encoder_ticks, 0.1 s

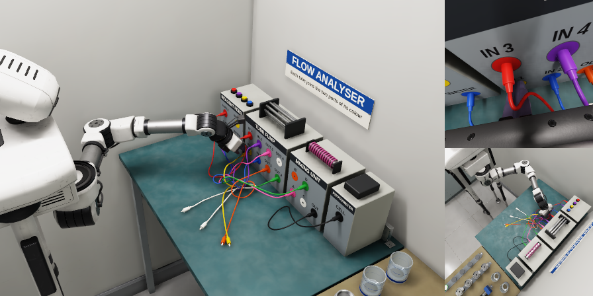R joints -69 88 85 104 119 59 -40, 874 152 73, 71 0 -70, 0 -100 0, 0. Torso joints 574. Base. Camera 149 -954 1028, 40 71 -58, 87 -49 0
1258,3047,3012,3229,3399,2716,1588,0,574,0,0,2048

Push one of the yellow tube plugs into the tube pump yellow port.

1258,3047,3011,3227,3398,2715,1590,23,574,0,0,2048
